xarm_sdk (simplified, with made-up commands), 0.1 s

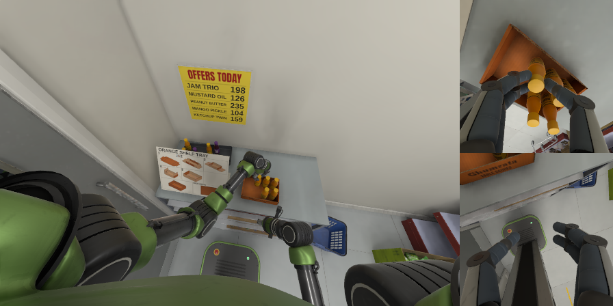R 264 -159 161, 15 -15 -98, -25 -96 11, 53, tips 0 -36 145, 12 34 147, -12 34 147. L 544 -97 114, 0 0 -100, 50 -86 0, 17, tips 0 19 145, 12 -15 147, -12 -15 147. Base. Camera 104 10 948, 57 9 -82, 16 -99 0
right.set_servo_cartesian([263.7, -158.8, 161.2, 173.5, -10.5, -13.1])
right.set_gripper_position(359)
right.move_thumb(0.0, -35.9, 145.5)
right.move_index(11.5, 34.4, 146.8)
right.move_middle(-11.5, 34.4, 146.5)
left.set_servo_cartesian([544.4, -97.1, 113.6, 179.9, 0.1, 30.2])
left.set_gripper_position(117)
left.move_thumb(0.0, 19.3, 144.9)
left.move_index(11.5, -15.4, 146.6)
left.move_middle(-11.5, -15.0, 146.9)
base.move(0.0, 0.0, 0.0)

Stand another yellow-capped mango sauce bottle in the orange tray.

right.set_servo_cartesian([263.9, -158.9, 161.3, 173.4, -10.5, -13.1])
right.set_gripper_position(361)
right.move_thumb(0.0, -36.0, 145.4)
right.move_index(11.5, 34.2, 146.9)
right.move_middle(-11.5, 34.4, 146.6)
left.set_servo_cartesian([544.5, -96.9, 127.9, 179.9, 0.1, 30.2])
left.set_gripper_position(151)
left.move_thumb(0.0, 22.3, 144.9)
left.move_index(11.5, -19.1, 146.6)
left.move_middle(-11.5, -18.7, 146.9)
base.move(0.0, 0.1, 0.0)
